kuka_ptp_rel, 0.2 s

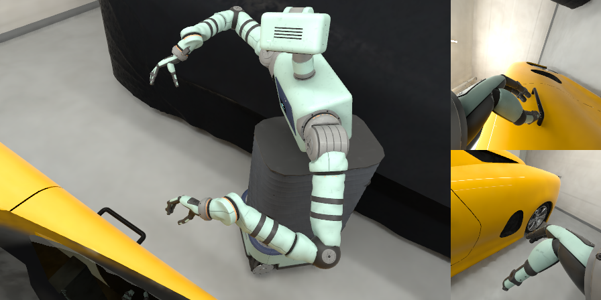R joints 59 93 -32 124 -127 64 -111, 559 -253 893, 12 50 -85, 95 -30 -4, 81, tips 13 -10 103, 18 89 104, 3 90 105. L joints 17 49 -2 124 56 -51 -8, 554 265 751, 59 6 -81, -58 73 -37, 31, tips 13 -18 104, 18 -61 106, 4 -61 105. Torso joints 104. Camera 534 815 1608, -15 -68 -72, -98 17 5

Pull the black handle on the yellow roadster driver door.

R: PTP_REL {A1 -0.57, A2 2.24, A3 0.50, A4 0.14, A5 -0.22, A6 -0.02, A7 0.54}
L: PTP_REL {A1 10.58, A2 4.60, A3 -8.08, A4 -4.49, A5 4.03, A6 -5.13, A7 -5.29}
L: GRIP(30.7)
SET_torso({t1 -1.3})
